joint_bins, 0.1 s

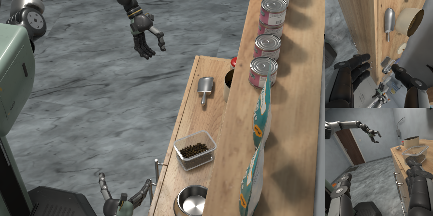R joints 49 55 -61 86 -47 60 134, 512 -137 129, -12 99 -7, 97 10 -23, 126, tips 0 -75 145, 23 74 147, 0 74 147, -23 74 147. L joints 39 113 -52 121 -28 21 -74, 469 433 188, 55 -41 -72, 78 -6 63, 50, tips 0 39 145, 23 -29 147, 0 -29 147, -23 -29 147. Torso joints 730. Camera 906 -1041 1531, -18 65 -74, 97 24 -3

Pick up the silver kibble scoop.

128 128 128 128 128 128 128 255 128 128 128 128 128 128 128 128 128 128 128 128 124 116 131 119 125 125 131 74 128 126 128 128 128 128 128 128 128 128 128 128 128
